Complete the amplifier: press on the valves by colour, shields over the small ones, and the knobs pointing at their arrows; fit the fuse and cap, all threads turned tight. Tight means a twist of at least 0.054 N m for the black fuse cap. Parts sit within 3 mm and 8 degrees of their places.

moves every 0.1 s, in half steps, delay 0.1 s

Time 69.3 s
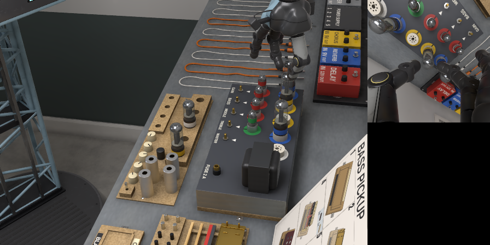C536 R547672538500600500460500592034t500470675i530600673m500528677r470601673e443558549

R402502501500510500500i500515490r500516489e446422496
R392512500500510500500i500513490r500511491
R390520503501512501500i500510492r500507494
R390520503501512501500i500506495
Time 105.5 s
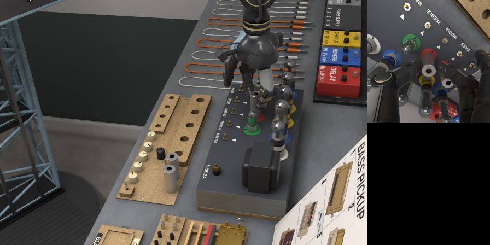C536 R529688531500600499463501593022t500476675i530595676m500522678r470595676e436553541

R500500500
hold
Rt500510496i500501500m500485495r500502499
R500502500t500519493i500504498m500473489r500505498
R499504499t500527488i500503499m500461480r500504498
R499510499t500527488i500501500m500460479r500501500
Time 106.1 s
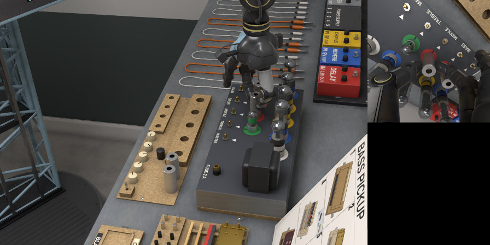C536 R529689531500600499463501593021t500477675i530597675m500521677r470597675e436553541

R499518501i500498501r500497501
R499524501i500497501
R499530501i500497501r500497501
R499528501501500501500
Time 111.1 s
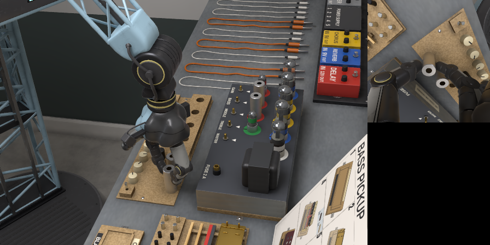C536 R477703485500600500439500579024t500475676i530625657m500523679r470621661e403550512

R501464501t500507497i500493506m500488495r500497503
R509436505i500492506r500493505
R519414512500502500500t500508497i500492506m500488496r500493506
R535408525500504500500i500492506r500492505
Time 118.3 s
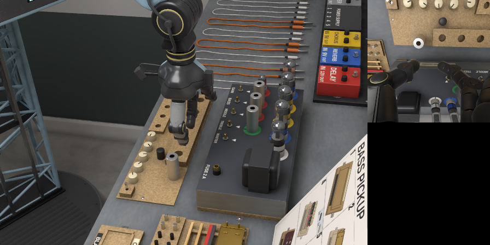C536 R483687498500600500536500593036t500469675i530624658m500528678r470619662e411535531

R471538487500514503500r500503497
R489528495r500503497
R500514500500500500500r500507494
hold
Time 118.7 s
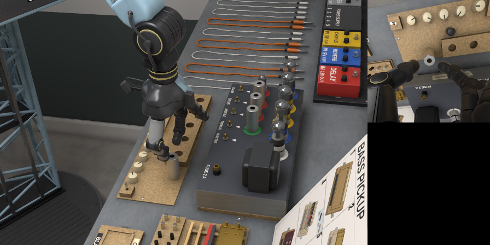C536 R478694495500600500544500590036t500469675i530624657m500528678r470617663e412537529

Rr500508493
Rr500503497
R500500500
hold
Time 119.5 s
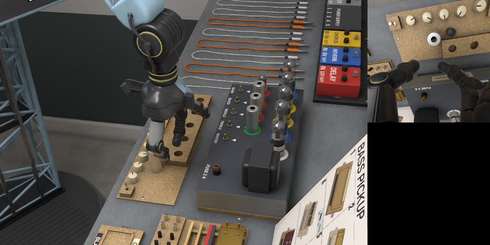C536 R478694496500600500545500589036t500469675i530624657m500528678r470625657e412537529

R456470530500526500500
R450488535500528500500
R460514528500522500500
R476532516500514503500
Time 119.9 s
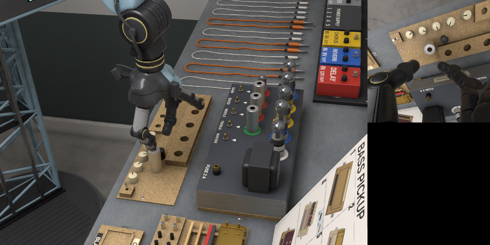C536 R471689501501600500557500582036t500469675i530624657m500528678r470625657e408529535

R490532507
R499518501
hold
hold
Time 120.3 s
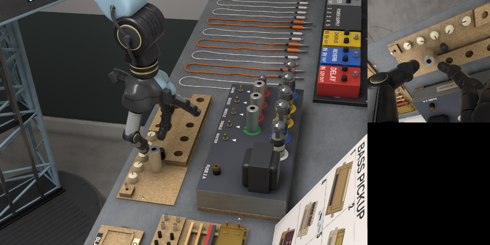C536 R468694503499600500562501578036t500469675i530624657m500528678r470625657e411531535

hold
R500502500
R499516501
R499530501
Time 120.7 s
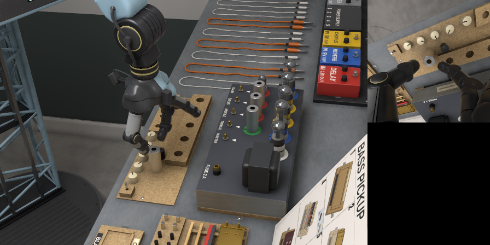C536 R468696503499600500562501578036t500469675i530624657m500528678r470625657e411532534

R499540501
R500538500t500501500m500498500
R499526501t500504500m500495500
R500510500t500508500m500495500
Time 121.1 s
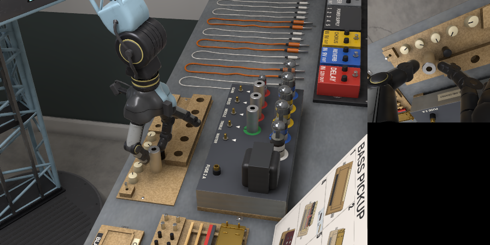C536 R467703503499600500562501578034t500470675i530624657m500527678r470625657e414536533

R500502500t500506501m500495500
Rm500495500
Rt500499500m500499500
R499498501t500502499i500498501m500495498r500498502
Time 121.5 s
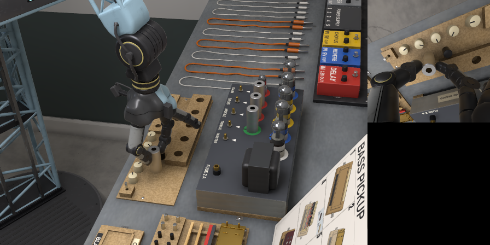C536 R468703503499600500562501578025t500475676i530624657m500523679r470625657e414537532

R500484503t500506498i500493506m500491497r500493506
R507468507t500508497i500492506m500489496r500493506
R526450519499504499500i500492506r500492506
R546442536500506500500t500508497i500492506m500489496r500492506
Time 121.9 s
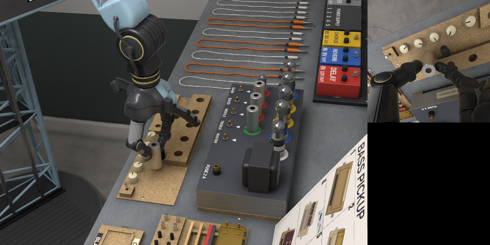C536 R469698504500600499563500578023t500476675i530616663m500522678r470618663e413533535

R565444551500508500500i500492505r500492506
R577452559500508500500t500507498i500492505r500492505
R580460564500510500500i500492505r500492505
R582462564500510500500i500492505r500492505
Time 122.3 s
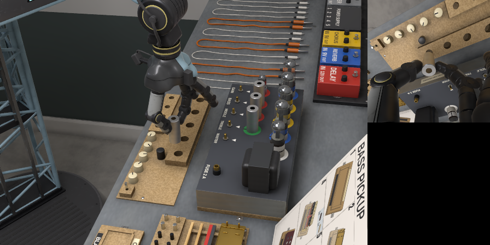C536 R484687516500600499567501574022t500476675i530607670m500522678r470607670e417529545

R581464566500510500500i500492504r500492505
R582464564500508500500i500492504r500492504e535502550
R584464566501508499500i500493504r500495502e535504550
R582464567501510499500e534506546
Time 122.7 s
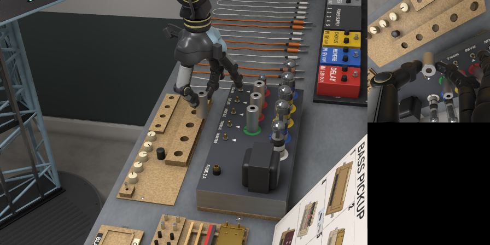C536 R501680529500600500572500569022t500476675i530597675m500522678r470598675e424529555

R581464566500510500500r500496501
R581464563500510500500
R582466564500510500500
R582468564500510500500
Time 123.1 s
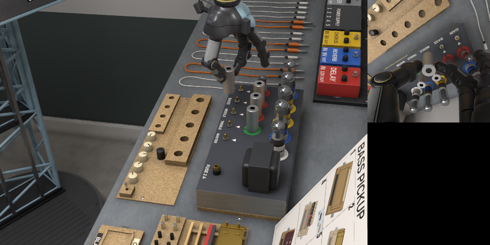C536 R518672542500600500577500564022t500476675i530595676m500522678r470594676e431531564

R580470564500508500500
R577476562501508499500
R561496549501506499500
R542514534499504499500
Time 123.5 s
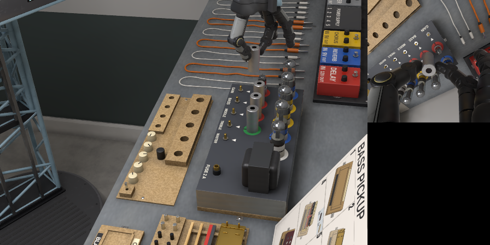C536 R533668555499600500581500559022t500476675i530595677m500522678r470594676e438537571

R520522516499502499500
R507520507
R500512497
hold
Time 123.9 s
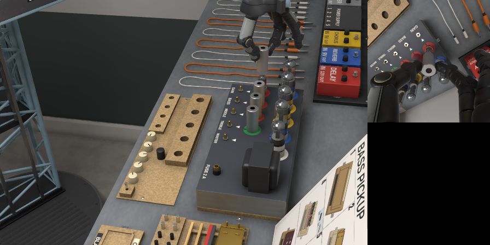C536 R536672557500600499581501558022t500476675i530595677m500522678r470594676e441540573

hold
hold
R499504501
R500510503
R500520503
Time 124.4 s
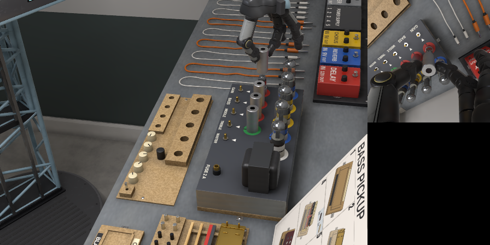C536 R536673557500600500581500558022t500476675i530595677m500522678r470594676e441540573

R501526501
R500532500
R500534500
R497534500
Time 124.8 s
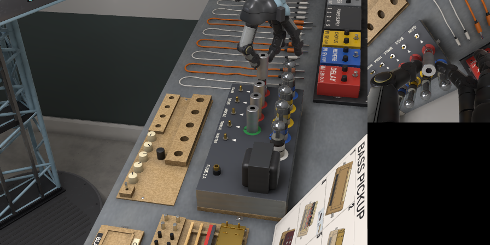C536 R536678557500600500581500558022t500476675i530595677m500522678r470594676e444544572

R497532500
R499526499
R500522500
R500518500
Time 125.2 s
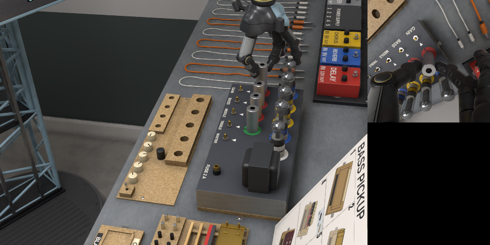C536 R536684557500600500581500558022t500476675i530595677m500522678r470594676e445546572

R500516500
R500512500
R500510500
hold
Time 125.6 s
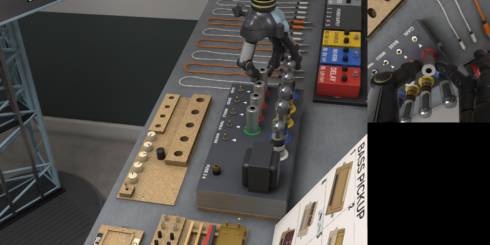C536 R536688557500600500581500558022t500476675i530595677m500522678r470594676e446548571

hold
hold
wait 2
R499502499t500514495i500504498m500479492r500505498
R499504499t500523490i500505497m500466484r500506498
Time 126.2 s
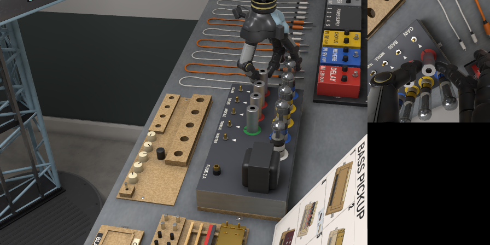C536 R536688557500600499581500558022t500476675i530595677m500522678r470594676e446548571

R500510500t500527487i500502499m500460479r500503499
R500516500t500527488i500499500r500499501
R499524501i500497501r500497502
R497528500t500525489r500497501
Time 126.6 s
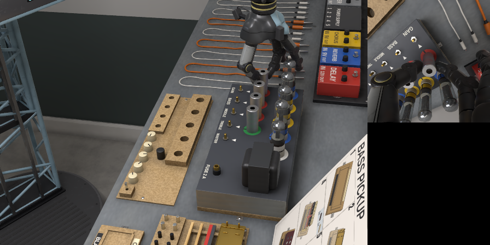C536 R536689557500600499581500558020t500478674i530597675m500521677r470598675e447549571

R497528500
R499522501
R499512501
R499502501
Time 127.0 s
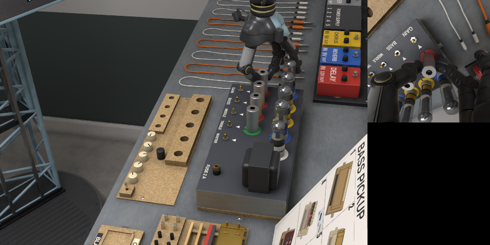C536 R536690557501600499581500558020t500478674i530595676m500521677r470595676e447549571

R499496501
R499492501
R499492501
hold
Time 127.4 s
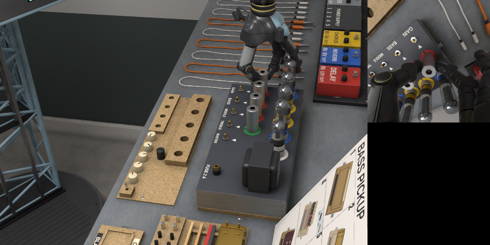C536 R536690557500600500581500558020t500477675i530595676m500521677r470595676e447549571

hold
Rt500514495m500478492
R500494500t500501500m500499500
R500496500t500499500m500501500
R499494501
R499480501t500500499m500500499
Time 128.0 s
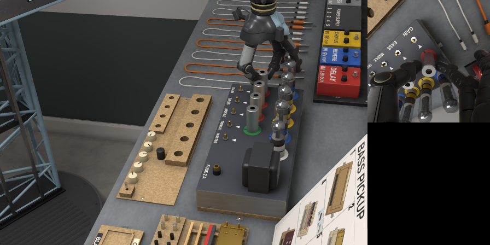C536 R536689557500600500581500558025t500475676i530595676m500523678r470595676e447549571

R500462500500502500500t500500499
R497432497500506500500t500498499m500502499
R489414495500514500500t500498500
R471414487500534500500i500510495m500503500r500510495
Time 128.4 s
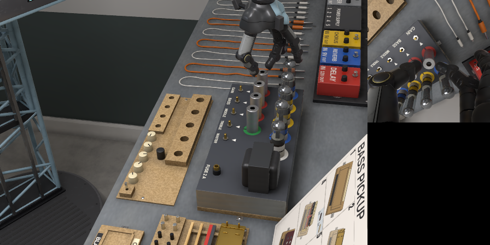C536 R535677557501600499584500555028t500474675i530595676m500524677r470595676e442541572

R450434477501558501500t500498501i500516491m500503501r500516491e461442524
R433472466501584501500t500498501i500517490r500517490
R421504461501600501500t500500501i500521485m500501501r500521485
R413528459500608503500t500501500i500515489m500498500r500515489
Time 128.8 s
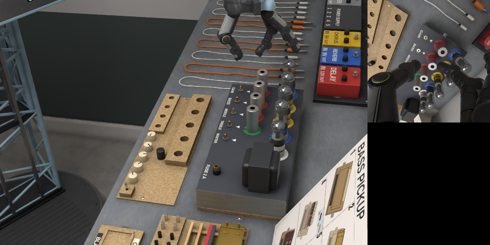C536 R525669552501600500599499513032t500472676i530612667m500527678r470612667e436533576

R411536457499610501500t500509497i500505496m500486496r500505496
R411538460499610501500t500501500i500503497m500498500r500503497
R413538459500610500500t500506499i500500501m500493498r500500501
R411538457500608500500t500497501i500503498m500505502r500503498
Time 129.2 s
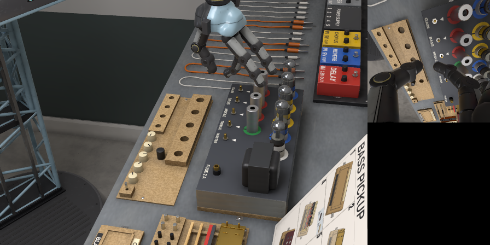C536 R507676544500600500579500439021t500476675i530622658m500520676r470622658e433528580

R411538457500608500500
R413538459499608501500r500501499
R413538459499610501500t500498501
R411538457499610501500e512510514
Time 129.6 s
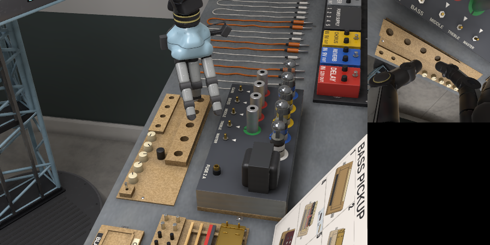C536 R489685535500600500513500401026t500474675i530624657m500524678r470624657e432527582

R411538457500608500500e514514508
R413542459497608500500e517518500
R414546460499606501500e518522490
R427552467499588501500e522528482
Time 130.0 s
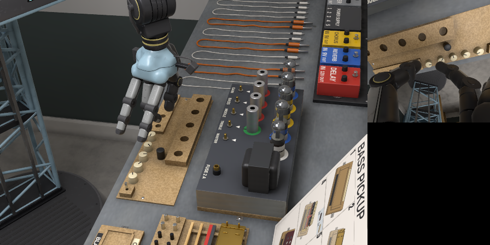C536 R471693527500600500439500421027t500473676i530624657m500524678r470625657e435529583

R447556475500564500500e523534478
R473546488499532499500e519528480
R490532496499510501500e512520487
R499512501499500501500e505508494
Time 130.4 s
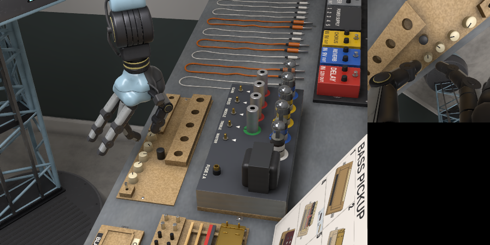C536 R462703522500600500413500451027t500473676i530624657m500524678r470625657e439535579

R500504500e503504500
Re501500501
hold
R500502500
R501514501
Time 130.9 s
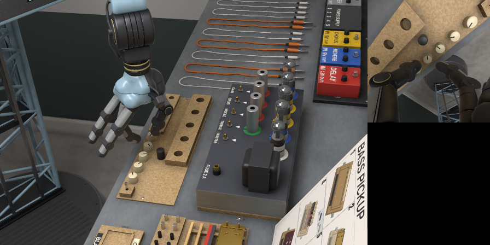C536 R462704522500600500413500451027t500473676i530624657m500524678r470625657e440536578

R504528501
R503538500
R503536500t500502500m500499500
R500524500t500505500m500496500
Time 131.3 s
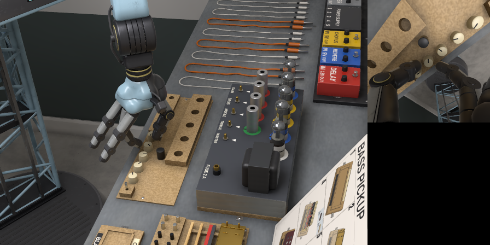C536 R462710522499600500413499450027t500473676i530624657m500524678r470625657e443541575

R500510500t500505500
Rt500505500m500496500
Rt500505500m500496500
Rt500505500m500495500
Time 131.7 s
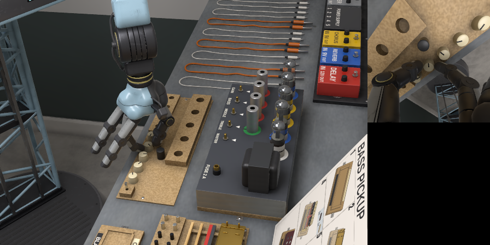C536 R463712522500600500413500450018t500479676i530624657m500520678r470625657e443542574

Rt500502499i500499501m500496499r500499501
R503488500t500505498i500495504m500492497r500494505
R511472503500496500500t500507497i500493506m500488495r500493506
R537454510500486500500i500492506r500492506
R563448515500476500500t500509497i500492506m500488496r500492506
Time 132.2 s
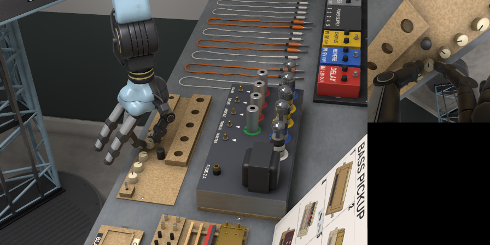C536 R466707523500600500415500447016t500479676i530618662m500518678r470618662e442539578

R584450522500468500500i500492506r500492506
R594454523500466500500i500492505r500492505
R600456523500464500500i500492505r500492505
R601460524500462500500t500508497i500492505r500492505
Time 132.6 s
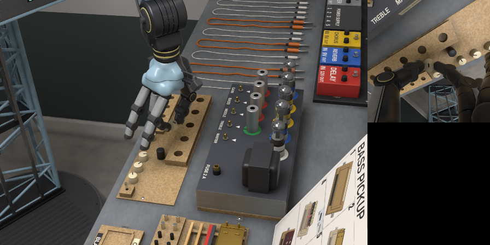C536 R481698527500600500428500431016t500480676i530609669m500519678r470609669e442538585

R601460524500462500500i500492505r500492505
R598462524500464500500i500492505r500492505e512514525
R598466524500464500500i500494503r500493503e515518519
R593474524500466500500e517524511
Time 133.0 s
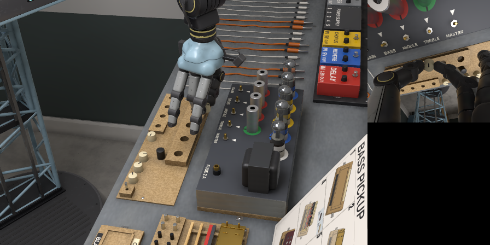C536 R502690532500600500448499414016t500480676i530600674m500519678r470600674e444540591

R574492518501472499500e517524502
R551510513501480499500i500498501r500498501
R526522505501490499500
R510522501
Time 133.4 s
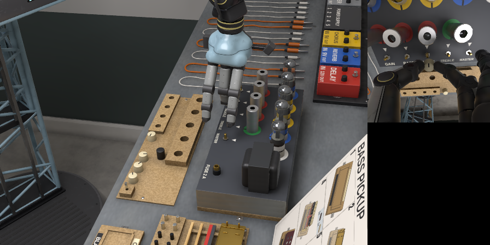C536 R516690536499600500465500406016t500480676i530596676m500519678r470595676e449546592

hold
R497504500
hold
hold
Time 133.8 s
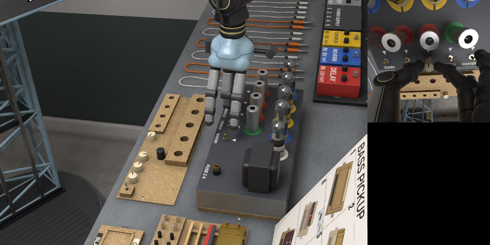C536 R516692536500600500465500406016t500480676i530596676m500519678r470595676e449547592

R500500500
R500504500500502500500
R503508500500504500500
R503510500
R500510500
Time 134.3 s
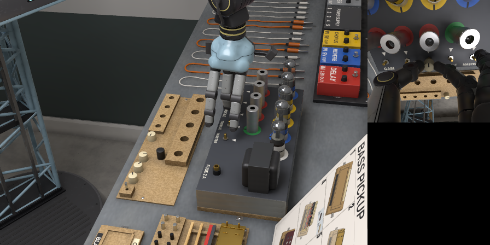C536 R516693536500600500464500407016t500480676i530596676m500519678r470595676e450548592

R499510499
R499512499
R500512500
R500512500
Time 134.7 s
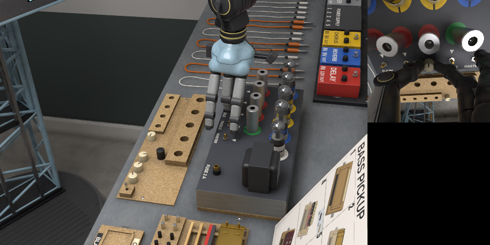C536 R516695536500600500464500407016t500480676i530596676m500519678r470595676e451549591

hold
hold
hold
hold
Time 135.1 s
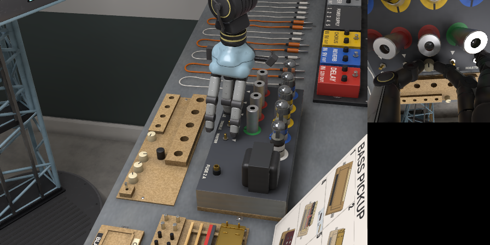C536 R516696536500600500464500407016t500480676i530596676m500519678r470595676e451550591

R500502500t500514494i500503498m500478490r500504498
R500504500t500523490i500504498m500465482r500505498
R499510499t500527487i500502499m500459477r500503499
R497516500i500499500r500499500
R497522500i500497501r500497501
